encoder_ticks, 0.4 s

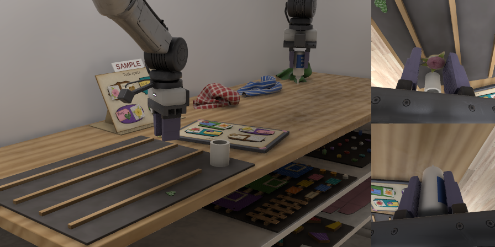R joints 19 71 -115 130 -5 -59 -12, 24 -320 184, 0 0 -100, -92 -39 0, 31. L joints -12 60 -74 117 3 -56 -40, 50 297 109, 0 0 -100, 87 -50 0, 34. Torso joints 741. Base. Camera -656 1204 441, 57 -78 -26, -81 -59 0
2263,2850,740,3533,1986,1376,1910,31,1915,2733,1211,3378,2083,1407,1597,34,741,0,0,2048

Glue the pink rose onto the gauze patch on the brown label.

2264,2852,740,3534,1986,1376,1909,28,1856,2503,1256,3366,2007,1214,1836,32,740,0,0,2048
